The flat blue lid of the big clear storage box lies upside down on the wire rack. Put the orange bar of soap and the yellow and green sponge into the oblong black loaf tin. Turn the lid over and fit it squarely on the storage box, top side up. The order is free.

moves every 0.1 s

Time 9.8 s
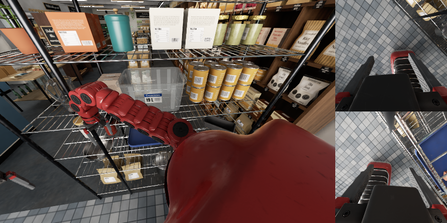C539 R410629347500600500560500580080e457563332 L359630280500600500560500580080e386567239

R501499499 L501499499
R500498496498501501500
R498498492495503503500
R493496485490506506500
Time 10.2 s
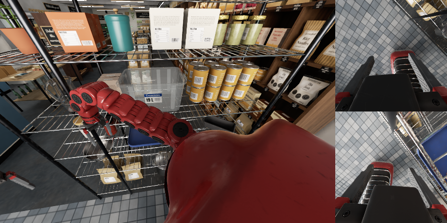C539 R409629346498600496562504579080e457564333 L359630280500600500560500580080e386567239

R489494478485510509500e507508514
R484492472480513512500e511511517 Le500499502
R482492468477515513500e515517518
R482490468475515514500e517519518
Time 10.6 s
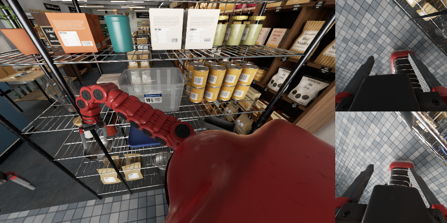C539 R403627336482595475571530564080e461568338 L359630280500600500560500580080e386567239

R480484468475515513500e517519516
R480480469474516513500
R479475469473516512500
R481473471472515511500
